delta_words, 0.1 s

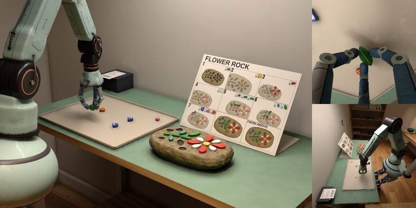R -259 688 1839, 0 100 0, -78 0 63, 26, tips 0 -20 147, 18 11 147, -19 11 147. Base. Camera 753, 0 35 94, 100 0 0

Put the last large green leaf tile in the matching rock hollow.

R right 35 up 18 near 35 cw 2 close 15t500503499i495497498m505498498 B500500500
